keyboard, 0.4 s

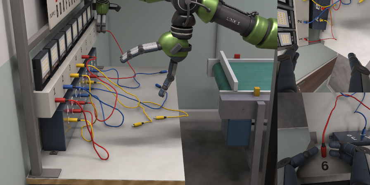R -176 452 1906, -6 100 -4, -1 -4 -100, 24, tips 0 -21 130, 12 20 131, -12 20 131. L 10 385 1106, -71 70 -3, 70 71 3, 126, tips 0 75 145, 12 -74 147, -12 -74 147. Base. Camera 645, -1 37 93, 100 2 0

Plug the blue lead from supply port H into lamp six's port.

R> d29 r21 s2 k1 e6 thumb 0 1 0 index 0 -1 0
